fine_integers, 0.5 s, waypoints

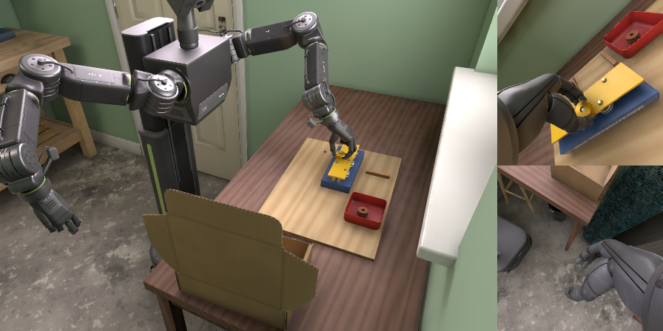R 72 -619 149, -48 23 -85, 86 -7 -50, 43, tips 13 11 104, 20 67 105, 5 67 105, -8 34 56, -18 33 50. L 580 12 80, -1 1 -100, -100 -4 1, 24, tips 13 -20 104, 20 -57 105, 6 -56 105, -8 -34 50, -18 -33 45. Base. Camera 771 -989 770, -37 71 -60, 90 44 -3
7242,-61922,14874,-19702,-17169,2933,4336,1266,1132,10442,1973,6734,10532,532,6721,10477,-798,3373,5552,-1807,3275,5044,57995,1244,7964,22669,-21713,-162,2401,1289,-1995,10433,1988,-5688,10496,560,-5624,10518,-789,-3367,5020,-1787,-3316,4510,0,0,0

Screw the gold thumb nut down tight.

7222,-62015,14805,-19698,-17173,2936,4363,1278,1105,10444,1971,6836,10530,530,6735,10481,-797,3373,5557,-1795,3275,5053,58010,1162,8026,17802,-25879,19,937,1602,-4998,9234,1788,-4237,10055,475,-4039,9835,-838,-3417,4803,-1778,-3412,4389,-3,-3,2
